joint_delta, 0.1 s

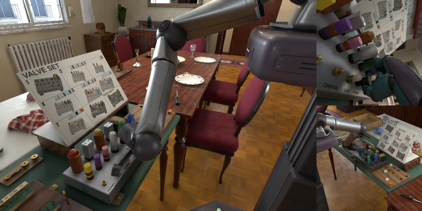R joints 5 114 47 83 30 -102 -62, 475 92 100, 9 -57 -81, 92 -27 30, 10, tips 14 29 123, 15 64 125, 7 44 66, -10 41 58, -21 40 53. Torso joints 967. Base. Camera 183 541 558, 34 -81 -49, -92 -40 2

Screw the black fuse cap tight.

R479506528458555479516490t503513497i502488497m500500498r500500499l500500499 B500500500
